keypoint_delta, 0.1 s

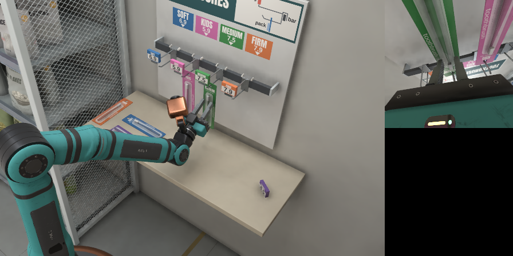R 85 870 1155, 50 -39 78, -84 0 54, 25. Camera 1111, 2 65 76, 100 -4 0

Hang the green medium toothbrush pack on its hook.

R508503509495501502503501497
